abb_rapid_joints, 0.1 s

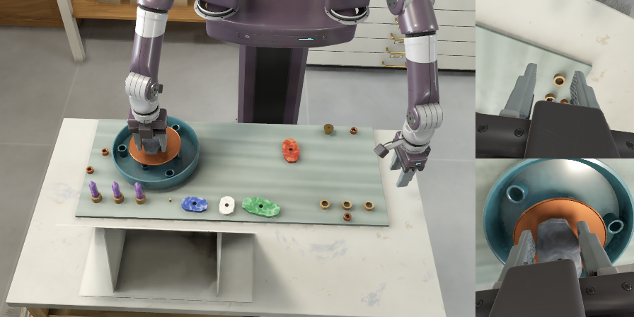R joints 22 37 30 84 -1 30 -21, 436 -346 852, 0 0 -100, 0 -100 0, 54. L joints 15 52 12 77 0 40 86, 513 309 861, 0 0 -100, 98 17 0, 44. Torso joints 706. Base. Camera 1348 -105 1972, -62 -1 -79, -3 100 2
T_ROB_R: MoveAbsJ [21.9,36.8,30.0,83.7,-1.0,30.2,-20.8], vmax, fine, tool0;
T_ROB_R: g_MoveTo 54.3;
T_ROB_L: MoveAbsJ [14.5,52.0,12.3,76.6,-0.1,39.9,85.6], vmax, fine, tool0;
T_ROB_L: g_MoveTo 44.3;
Set_torso [706.5];
Set_base [0.0,0.0,0.0];

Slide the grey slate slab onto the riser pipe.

T_ROB_R: MoveAbsJ [21.8,37.9,30.5,83.3,-1.0,29.0,-20.7], vmax, fine, tool0;
T_ROB_R: g_MoveTo 44.2;
Set_base [-0.1,0.0,0.0];
